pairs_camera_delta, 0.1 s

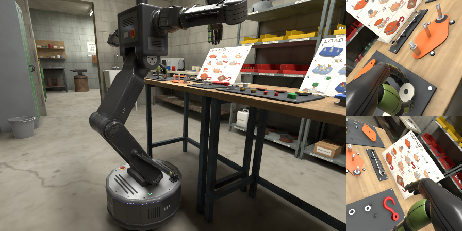R 231 -440 1130, 0 96 26, 40 -24 88, 96, tips 15 -12 123, 21 106 124, 4 106 125, -13 107 122, -28 104 102. L -94 -323 1608, -2 97 25, -100 0 -9, 38, tips 15 -20 124, 24 -72 126, 6 -73 125, -10 -40 63, -21 -39 57. Base. Camera 996, 1 -96 -26

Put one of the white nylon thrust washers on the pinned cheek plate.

R: position x=+0 y=+0 z=+0 thumb thumb_x=+0 thumb_y=+0 thumb_z=+0 index index_x=+0 index_y=+0 index_z=+0 middle middle_x=+0 middle_y=+0 middle_z=+0 ring ring_x=+0 ring_y=+0 ring_z=+0 little little_x=+0 little_y=+0 little_z=+0 | L: position x=+0 y=+0 z=+0 grip=-15 thumb thumb_x=+1 thumb_y=-9 thumb_z=-2 index index_x=-1 index_y=+4 index_z=-1 middle middle_x=+0 middle_y=+4 middle_z=-1 ring ring_x=+0 ring_y=+0 ring_z=-2 little little_x=+0 little_y=-1 little_z=-2 | base forward=+0 left=+0 turn_left=+0.0
